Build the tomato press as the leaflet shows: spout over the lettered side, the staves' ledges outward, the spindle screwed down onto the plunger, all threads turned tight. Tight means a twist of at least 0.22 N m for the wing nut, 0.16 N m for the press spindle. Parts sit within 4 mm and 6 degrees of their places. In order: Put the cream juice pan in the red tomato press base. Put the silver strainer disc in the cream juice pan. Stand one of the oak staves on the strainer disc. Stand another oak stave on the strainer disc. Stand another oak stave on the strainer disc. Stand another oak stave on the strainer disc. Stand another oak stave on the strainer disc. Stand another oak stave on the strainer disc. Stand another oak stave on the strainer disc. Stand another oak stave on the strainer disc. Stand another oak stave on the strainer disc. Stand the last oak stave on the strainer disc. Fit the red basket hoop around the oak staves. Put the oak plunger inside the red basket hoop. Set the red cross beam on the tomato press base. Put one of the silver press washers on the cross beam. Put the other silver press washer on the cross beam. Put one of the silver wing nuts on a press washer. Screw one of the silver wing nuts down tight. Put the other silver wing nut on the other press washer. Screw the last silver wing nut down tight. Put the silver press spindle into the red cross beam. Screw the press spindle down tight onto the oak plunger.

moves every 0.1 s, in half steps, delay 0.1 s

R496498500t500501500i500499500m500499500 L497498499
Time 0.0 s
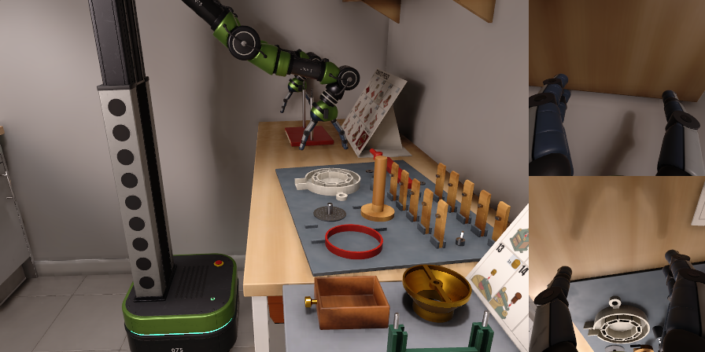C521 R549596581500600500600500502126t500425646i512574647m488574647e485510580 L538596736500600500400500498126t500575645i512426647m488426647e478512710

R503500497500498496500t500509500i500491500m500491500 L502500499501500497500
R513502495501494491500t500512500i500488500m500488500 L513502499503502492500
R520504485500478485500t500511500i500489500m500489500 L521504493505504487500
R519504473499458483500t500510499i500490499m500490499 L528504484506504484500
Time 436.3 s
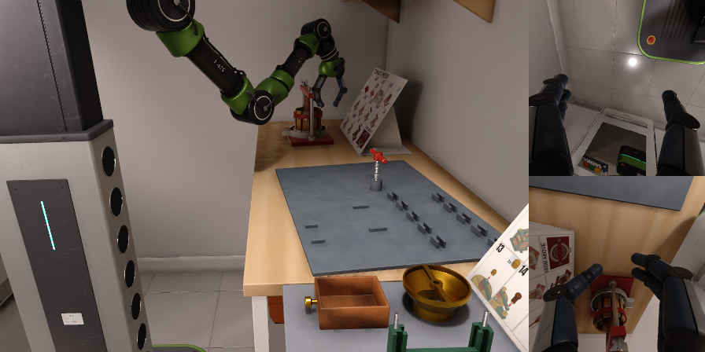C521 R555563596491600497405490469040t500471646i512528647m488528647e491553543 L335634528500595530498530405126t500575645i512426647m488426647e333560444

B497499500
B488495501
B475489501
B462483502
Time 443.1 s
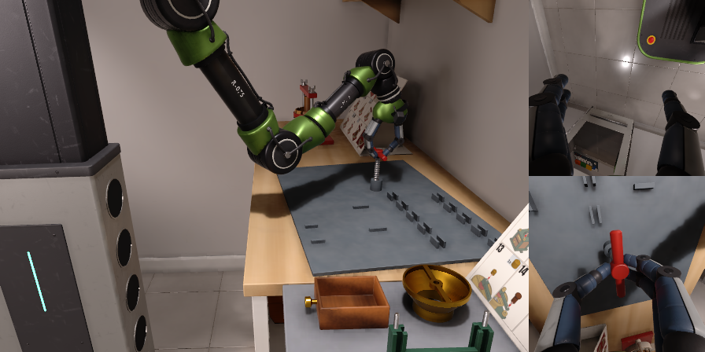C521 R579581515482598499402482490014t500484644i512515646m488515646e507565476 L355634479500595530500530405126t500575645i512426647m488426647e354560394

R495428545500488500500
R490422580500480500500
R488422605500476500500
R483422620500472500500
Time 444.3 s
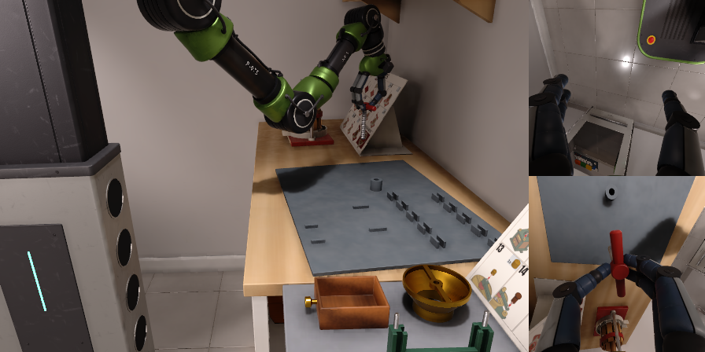C521 R575556546482598494408481465014t500484644i512515646m488515646e517548497 L355634479500595530500530405126t500575645i512426647m488426647e354559394

hold
B506501500
B517501500
B530502500
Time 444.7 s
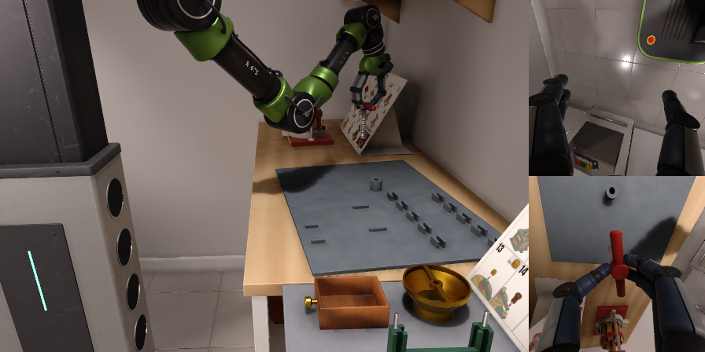C521 R575556547482598494408481465014t500484644i512515646m488515646e516548498 L354633480500595530500530405126t500575645i512426647m488426647e354560395

B541503500
R496502512 B550505499
B556505499
B559505499
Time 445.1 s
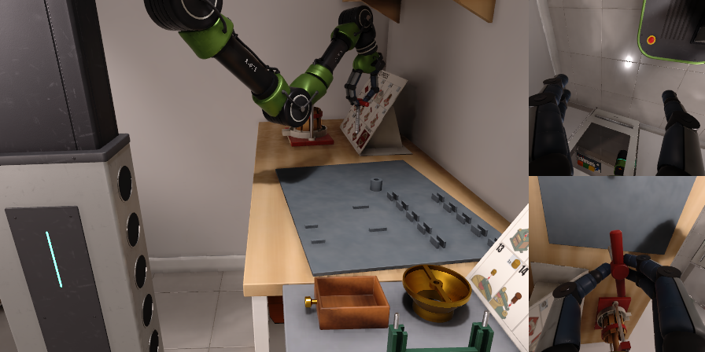C521 R574556569482598494408481466014t500484644i512515646m488515646e515548520 L353634502500595530499530405126t500575645i512426647m488426647e352560417

B559505500
B556505500
B551504500
B543503499
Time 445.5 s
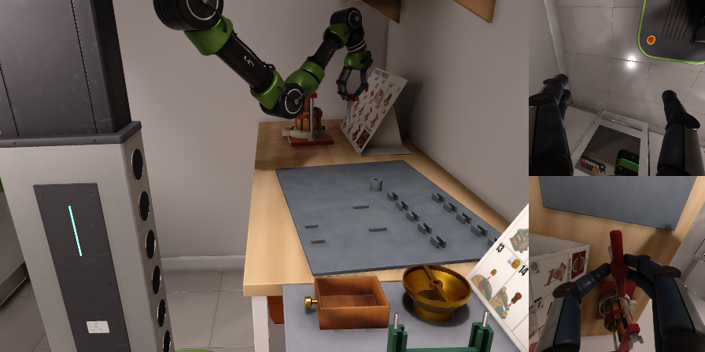C521 R572556593482598494408481466014t500484644i512515646m488515646e513548543 L351634526500596530499530404126t500575645i512426647m488426647e350559441

B533503499
B521502500
B509501500
hold
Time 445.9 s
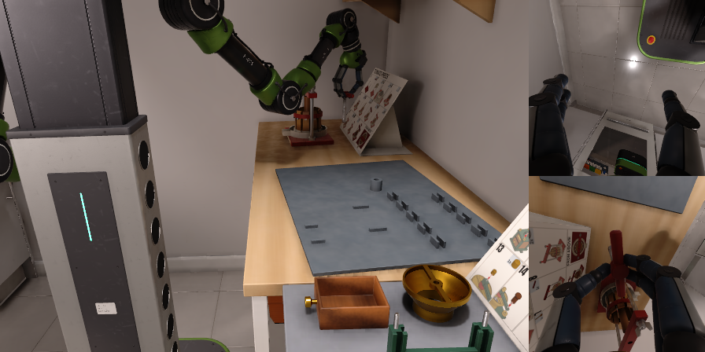C521 R571557603482598493408481466014t500484644i512515646m488515646e512548552 L350634536500596529499529404126t500575645i512426647m488426647e349559450

hold
hold
hold
hold
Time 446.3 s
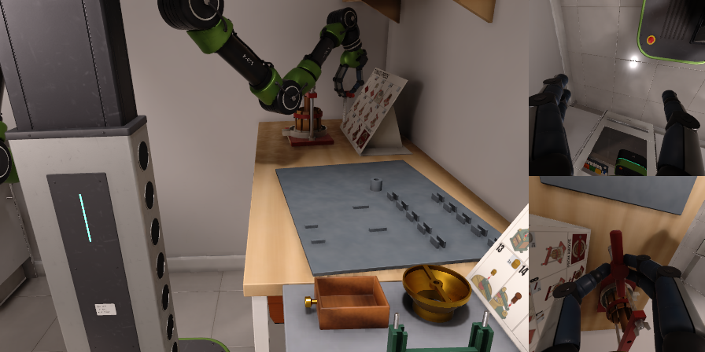C521 R571556601482598494408481466014t500484644i512515646m488515646e512548553 L350634535500595530499530405126t500575645i512426647m488426647e349560451

hold
hold
hold
R494486511
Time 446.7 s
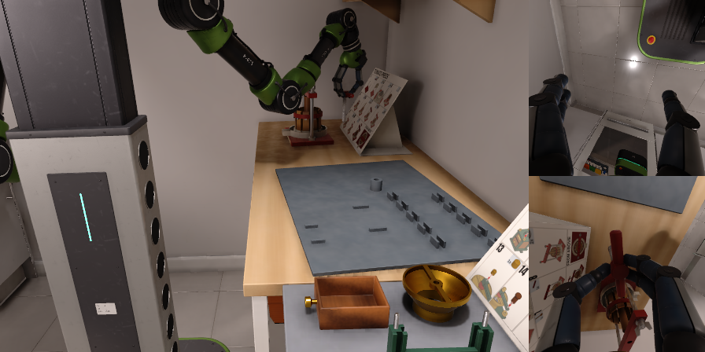C521 R571556602482598494408481466014t500484644i512515646m488515646e512548553 L350634535500595530499530405126t500575645i512426647m488426647e349559451

R487476531500498500500
R476458567500494500500
R467442592500492500500
R457430614500488500500t500518492m500483493
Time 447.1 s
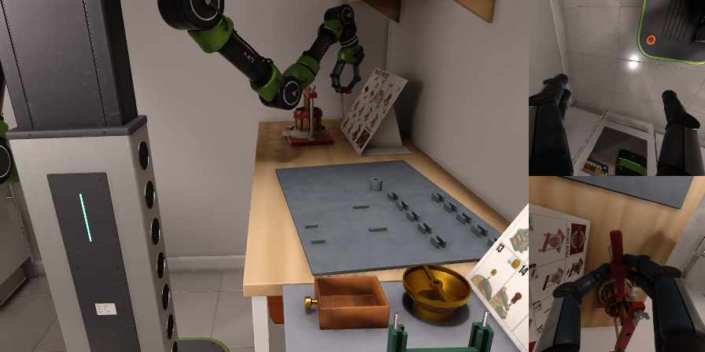C521 R568551611482598493409481464014t500484644i512515646m488515646e512543559 L350634535500595530499530405126t500575645i512426647m488426647e349560451

R450422625500488500500 L497500499
R446422629502486499500
R442424631502486499500
R433434630502484499500
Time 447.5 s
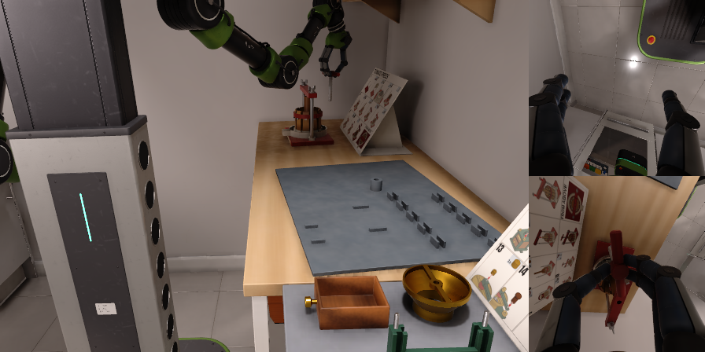C521 R561540631482598492412480458014t500484644i512515646m488515646e511532570 L350634536500595530499530405126t500575645i512426647m488426647e349560451

R426444629502484499500
R418460621502482499500
R416474609502480499500
R426488583502484499500
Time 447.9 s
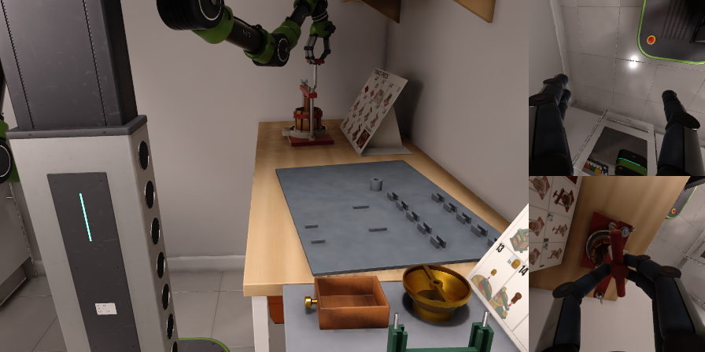C521 R547532655483598489417480447014t500484644i512515646m488515646e504514585 L350634536500595530499530405126t500575645i512426647m488426647e349559451

R445494555502488499500
R468498527
R484496509502496499500
R496498500
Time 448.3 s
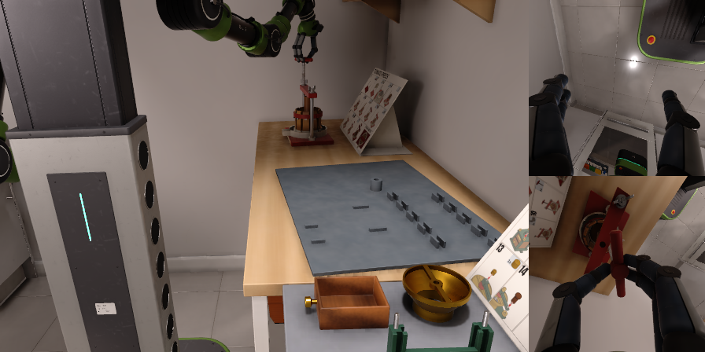C521 R540531663484598489420481443014t500484644i512515646m488515646e500510589 L350634536500595530499530405126t500575645i512426647m488426647e349559451

hold
hold
hold
hold
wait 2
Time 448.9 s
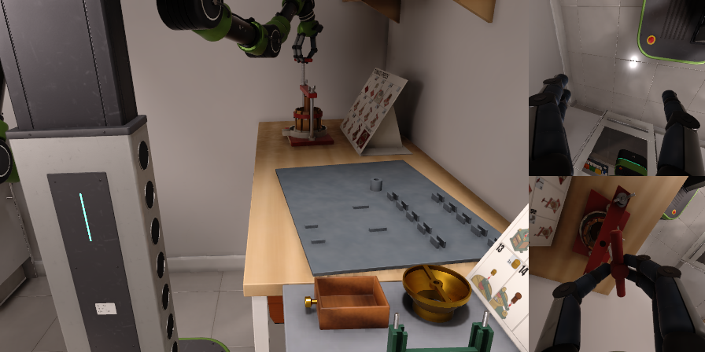C521 R540532663485598489420481442014t500484644i512515646m488515646e500510588 L350634536500595530499530405126t500575645i512426647m488426647e349559451

hold
R498494494
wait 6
R502498499
R506502500
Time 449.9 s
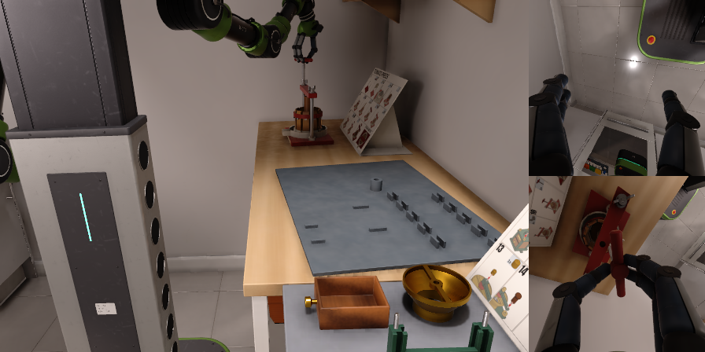C521 R540531663485598489420481442014t500484644i512515646m488515646e500510588 L350634536500595530499530405126t500575645i512426647m488426647e349559451

R513508501
R518512501
R518514501
R513510501
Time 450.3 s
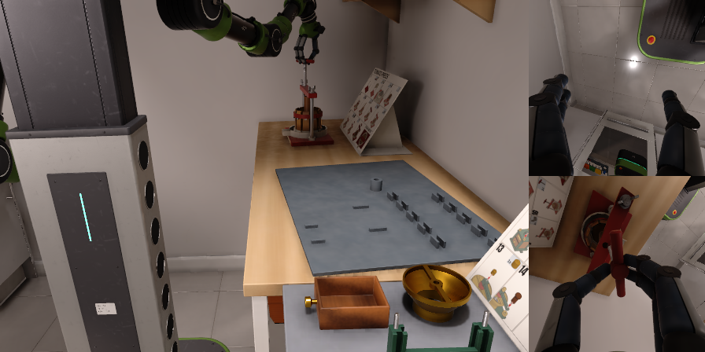C521 R542533663484598489420481442014t500484644i512515646m488515646e501509588 L350634536500595530499530405126t500575645i512426647m488426647e349559451

R504506500
R499502498500504500500
R497500497500524500500
R497500497500546500500
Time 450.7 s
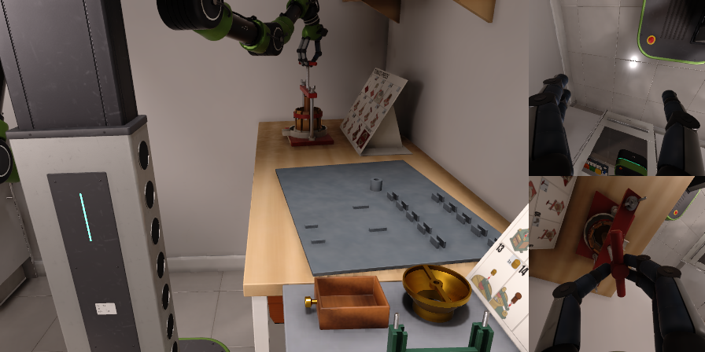C521 R544535663484598489420481444014t500484644i512515646m488515646e502508588 L350634535500595530499530405126t500575645i512426647m488426647e349559451

R498500496500562500500
R498498494499564498500
R497494497499548498500
R497488497
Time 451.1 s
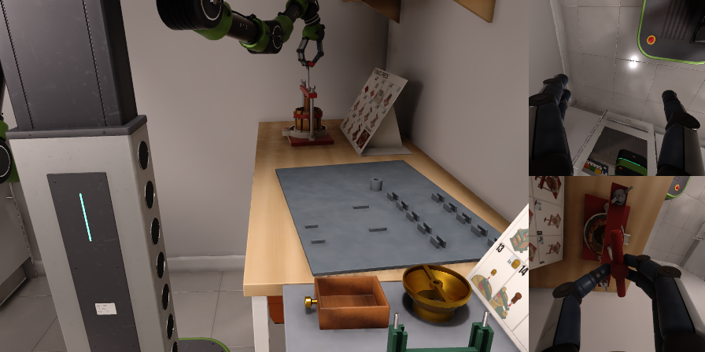C521 R545535663482598495407481469013t500484644i512515646m488515646e501507589 L350634535500595530499530405126t500575645i512426647m488426647e349559451

hold
hold
hold
Rt500509497i500492498m500491497
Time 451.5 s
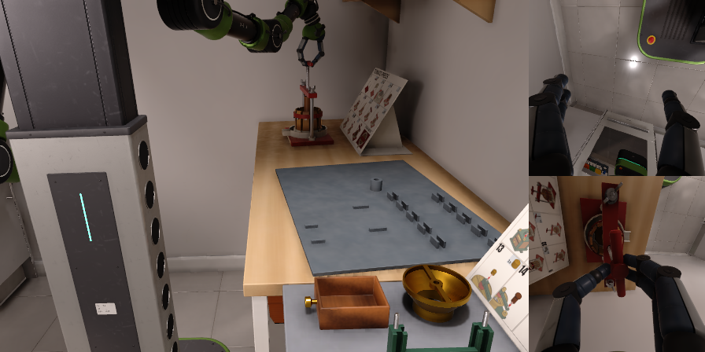C521 R545535663482598496404481480014t500484645i512515646m488515646e501506589 L350634536500595530499530405126t500575645i512426647m488426647e349559451

Rt500501500i500499500m500499500
Rt500499500i500501500m500501500
Rt500498499i500503499m500503499
Rt500497499i500504499m500504499
Rt500492500i500508500m500509500
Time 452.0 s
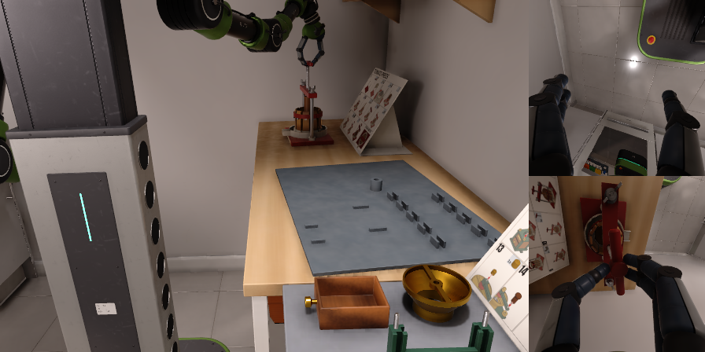C521 R544534663482598496404482480018t500482645i512518646m488517647e501506589 L350634535500595530499530405126t500575645i512426647m488426647e349559451

Rt500482500i500516500m500516500
Rt500477501i500522501m500523501
Rt500474500i500526500m500526500
Rt500482500m500520500
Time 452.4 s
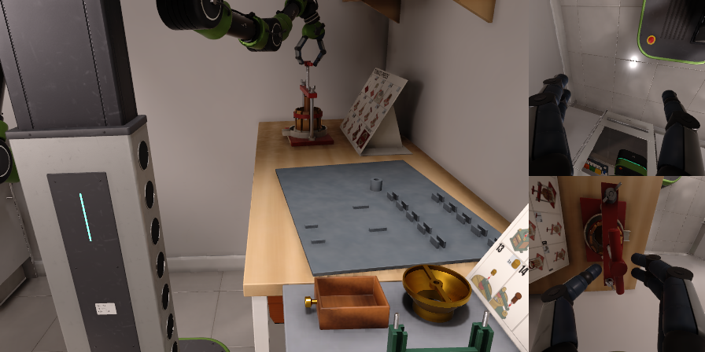C521 R544534663482598496404482480056t500462645i512536647m488536647e501506589 L350634536500595530499530405126t500575645i512426647m488426647e349559451

hold
hold
Ri500502500
hold
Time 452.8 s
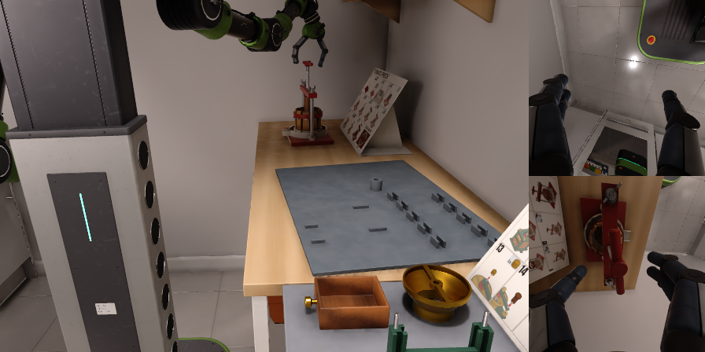C521 R544534663482598496404482480085t500448645i512551646m488551647e501506589 L350634536500595530499530405126t500575645i512426647m488426647e349559451

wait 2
R482498494505500481500
R468498485509500464500
R451500449507500465500
R441498416
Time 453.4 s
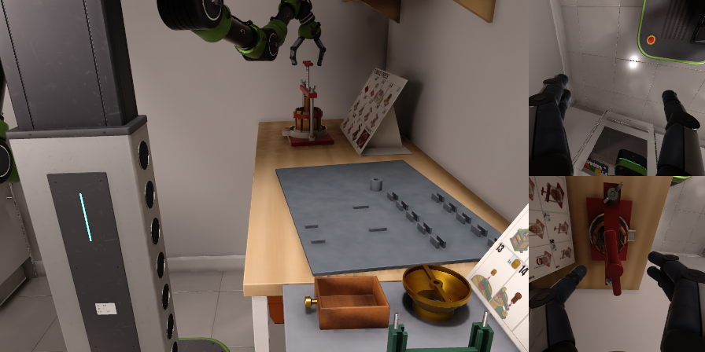C521 R541534661497600500402497480086t500448645i512551646m488551647e495518588 L350634536500595530499530405126t500575645i512426647m488426647e349559451

R414500425
R395502466
R402502535
R437502587
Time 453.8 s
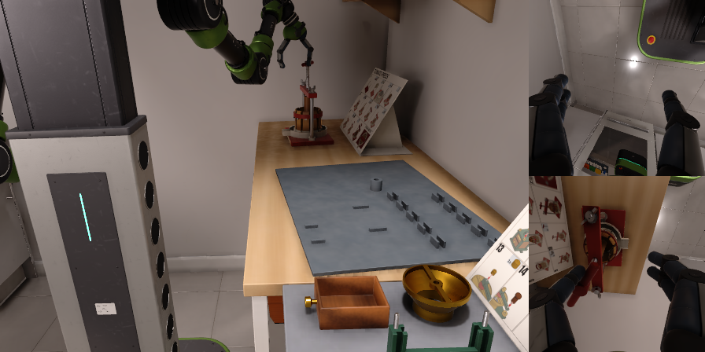C521 R528534653500600501402500480088t500446645i512551646m488551647e489530584 L350634535500595530499530405126t500575645i512426647m488426647e349559451

R504500602t500503501
R564502581
R602502516
R604502454t500498500
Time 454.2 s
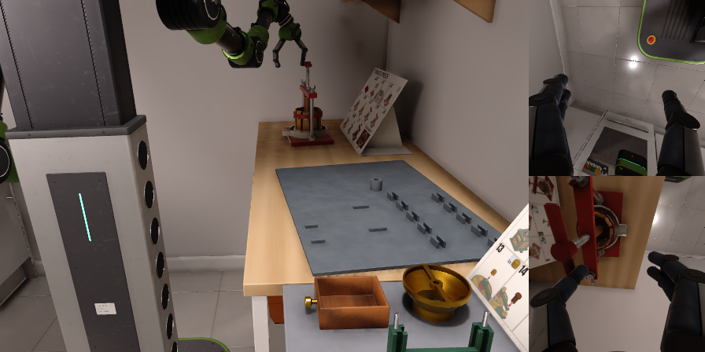C521 R529535668500600498402499480083t500450646i512551646m488551647e487518591 L349634536500595530499530405126t500575645i512426647m488426647e349560451

R556502405
R494502388t500496499
R426500422
R390500475
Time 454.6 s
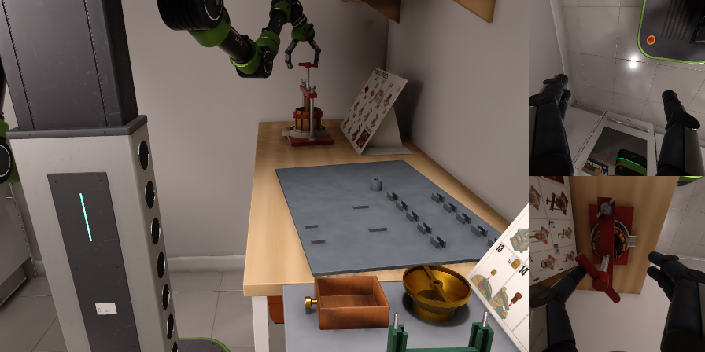C521 R535536653499600501402500480088t500446645i512551646m488551647e491530584 L350633535500595530499530405126t500575645i512426647m488426647e349559451

R400500546
R441502592t500502500
R514502600t500503500
R572502574
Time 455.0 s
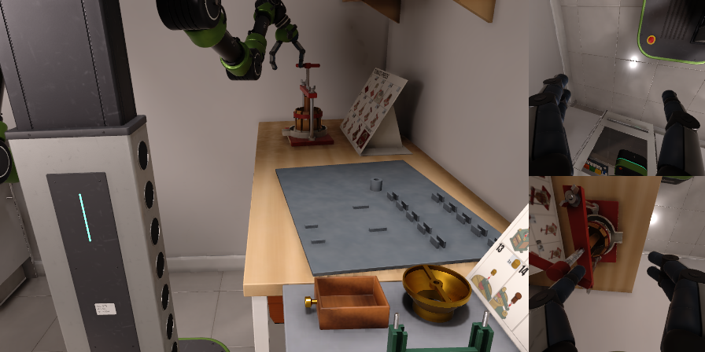C521 R523536662500600499402500480087t500447645i512551646m488551647e485528587 L350634535500595530499530405126t500575645i512426647m488426647e349560451

R604500511t500501501
R602500449
R550500403
R486500389t500498500
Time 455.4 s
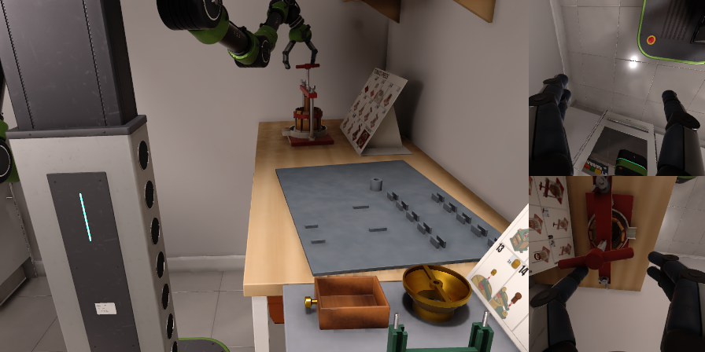C521 R539537661499600500402499480085t500449646i512551646m488551647e493522587 L350634536500595530499530405126t500575645i512426647m488426647e349559451

R422502427t500498500
R390500481
R406502550
R444502589t500502500
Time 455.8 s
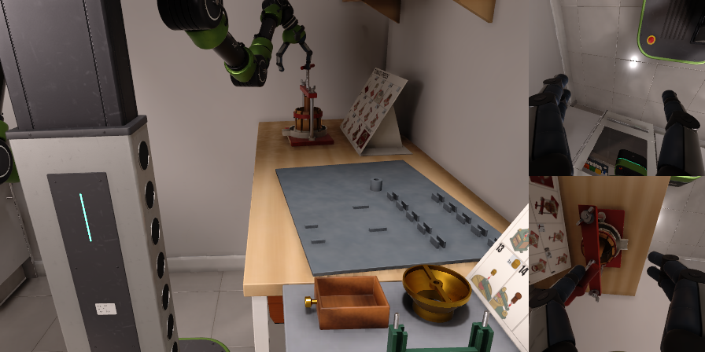C521 R525537655500600500402500480088t500446646i512551646m488551647e486531585 L350634535500595530499530405126t500575645i512426647m488426647e349559451

R480502578
R496498543t500502499
hold
hold
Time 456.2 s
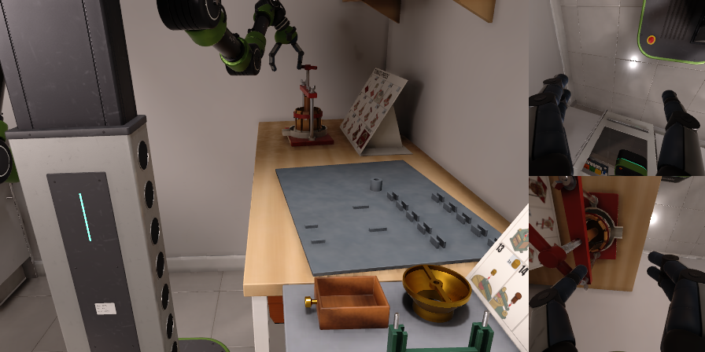C521 R523538665499600499402499480085t500449645i512551646m488551647e484524589 L350634536500595530499530405126t500575645i512426647m488426647e349560451

Rt500499500
R504498500t500498500
R540500518
R579502528
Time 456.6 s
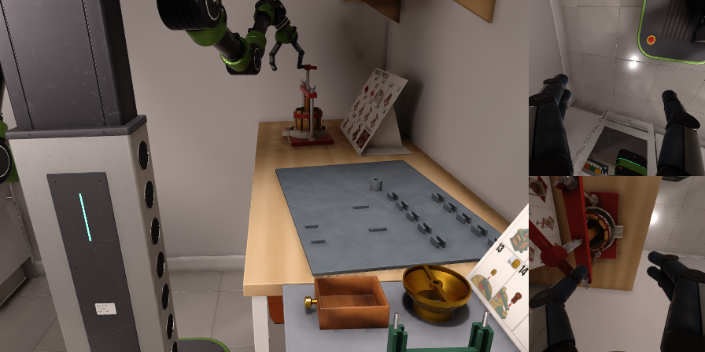C521 R523538665499600500402499480085t500449645i512551646m488551647e484523589 L350634535500595530499530405126t500575645i512426647m488426647e349559451

R602502494t500498500
R593502444t500497500
R541502401t500497500
R478500390502500499500t500497500
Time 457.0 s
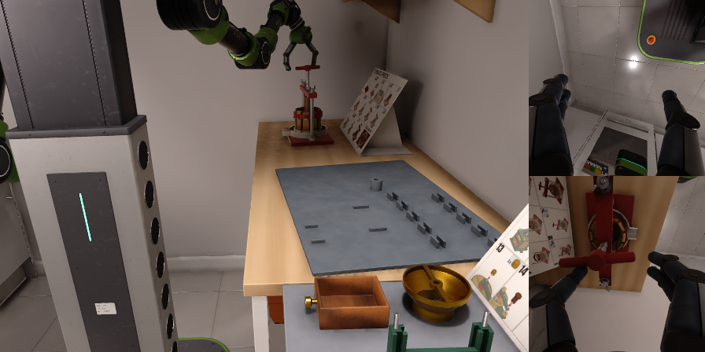C521 R539538663499600499402499480085t500448645i512551646m488551647e492519589 L350634536500595530499530405126t500575645i512426647m488426647e349559451

R417500431
R389500488
R407500556
R453502600t500503501
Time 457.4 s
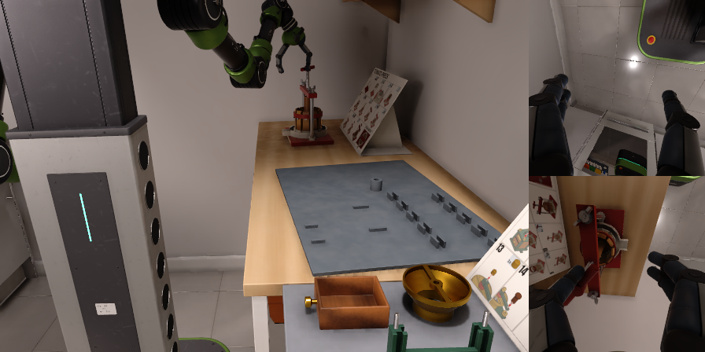C521 R527539653500600501402500480089t500444645i512551646m488551647e488533583 L350634535500595530499530405126t500575645i512426647m488426647e349559451

R526502598
R582502566t500502500
R605502497
R593500437
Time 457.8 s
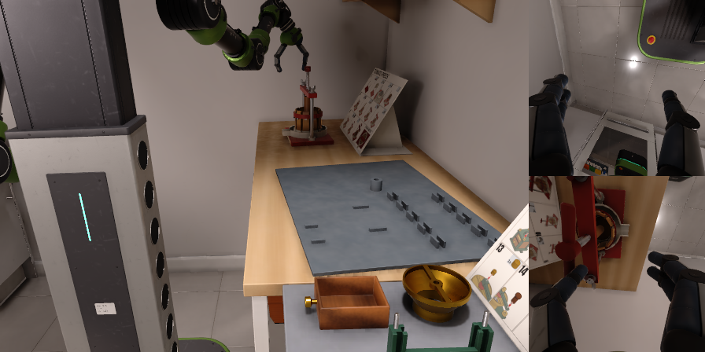C521 R531540668500600499402499480084t500449646i512551646m488551647e487520590 L350634536500595530499530405126t500575645i512426647m488426647e349560451

R537500396
R472500392
R413502437t500499500
R387502495
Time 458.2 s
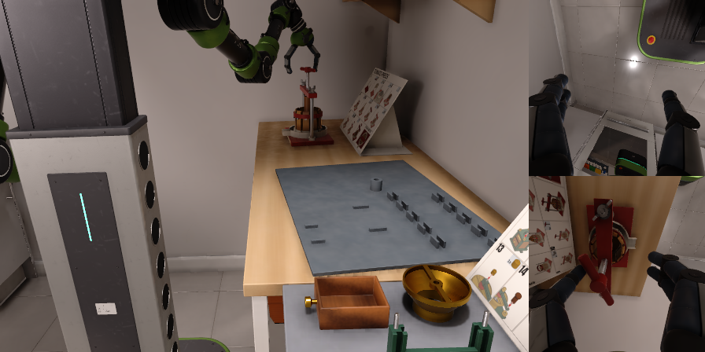C521 R536540653500600501402500480087t500447645i512551646m488551647e492529584 L350634535500595530499530405126t500575645i512426647m488426647e349559451

R412502563
R462502601t500502500
R534502596t500502500
R586502560
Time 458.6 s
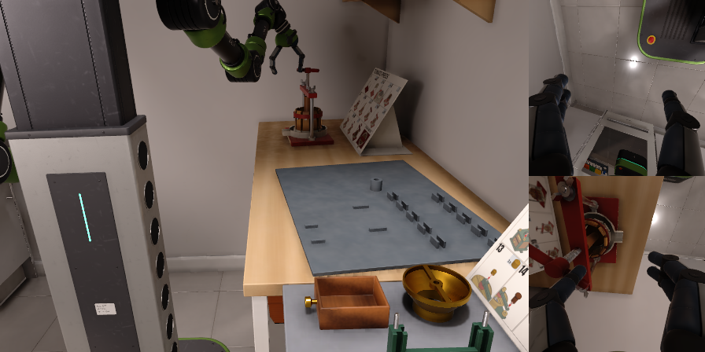C521 R524541665500600499402500480085t500448645i512551646m488551647e485524589 L350634536500595530499530405126t500575645i512426647m488426647e349560451

R603500492
R590500436t500499500
R556500431
R525498455t500498500
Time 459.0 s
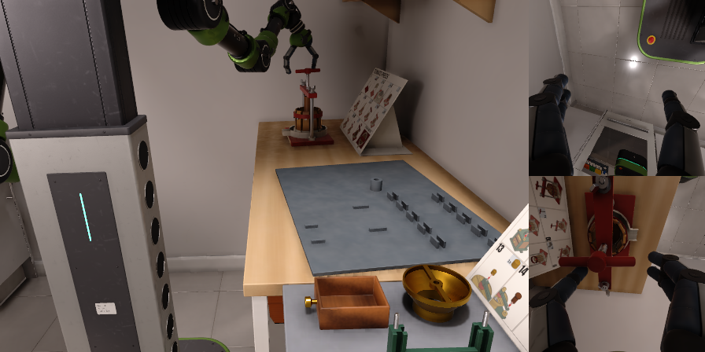C521 R540542661499600500402499480085t500449645i512551646m488551647e493524586 L350634535500595530499530405126t500575645i512426647m488426647e349559451

hold
hold
hold
hold
